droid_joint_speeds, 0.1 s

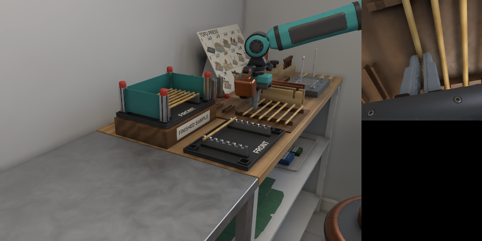R joints -28 -3 111 0 72 -74, 549 264 33, 0 0 -100, -98 -21 0, 7. Base. Camera -117 1295 439, 67 -65 -36, -70 -71 -1

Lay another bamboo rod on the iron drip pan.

[-0.13, -0.05, -0.12, -0.04, 0.06, 0.15, 1.00, 0.000, 0.000, 0.00]
